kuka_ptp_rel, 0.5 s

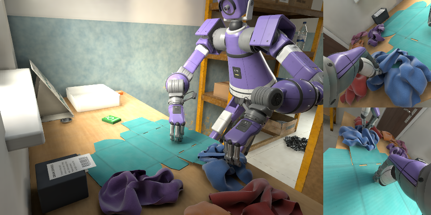R joints 75 -2 -53 66 39 -58 -8, 560 146 756, 2 3 -100, 57 82 3, 0, tips 13 46 122, 21 49 125, 4 49 124, -13 51 122. L joints 47 57 -19 93 50 -56 14, 542 394 787, 0 0 -100, -100 1 0, 0, tips 18 -44 124, 22 -57 127, 3 -49 124, -12 -47 122. Torso joints 385. Base. Camera 1047 737 1155, -53 -78 -33, -83 55 2

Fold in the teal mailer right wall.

R: PTP_REL {A1 0.01, A2 0.01, A3 0.02, A4 -0.05, A5 0.06, A6 0.03, A7 -0.06}
L: PTP_REL {A1 6.48, A2 -4.28, A3 -2.43, A4 -8.05, A5 -0.14, A6 -0.17, A7 -4.80}
L: GRIP(2.0)
L: SET_thumb({thumb_x -3.4, thumb_y 38.9, thumb_z 15.0})
L: SET_index({index_x 1.9, index_y -29.6, index_z 9.5})
L: SET_middle({middle_x -0.9, middle_y -21.9, middle_z 5.0})
L: SET_ring({ring_x -0.6, ring_y -14.6, ring_z 0.6})
